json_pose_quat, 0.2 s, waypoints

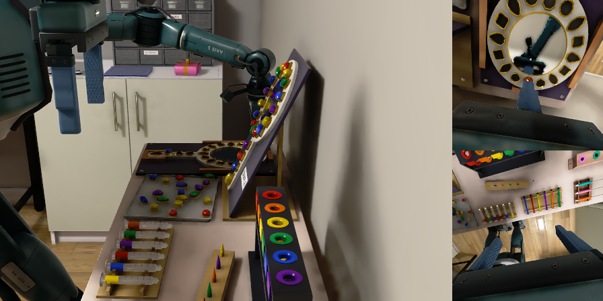R 298 -295 1121, 0 0 -100, 0 -100 0, 110. L 555 348 840, 2 -1 -100, -1 100 -1, 0. Base. Camera 458 -885 1290, 1 94 -35, 100 -1 1
{"right": {"position": [0.298, -0.295, 1.121], "rotation": [0.001, -1.000, 0.000, -0.001], "gripper": 0.110}, "left": {"position": [0.555, 0.348, 0.840], "rotation": [0.009, -0.004, 1.000, -0.006], "gripper": 0.000}, "base": [0.000, 0.000, 0.000]}

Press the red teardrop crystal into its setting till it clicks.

{"right": {"position": [0.301, -0.294, 1.122], "rotation": [0.000, -1.000, 0.000, 0.000]}, "left": {"position": [0.553, 0.350, 0.827], "rotation": [-0.003, -0.004, 1.000, -0.004]}}
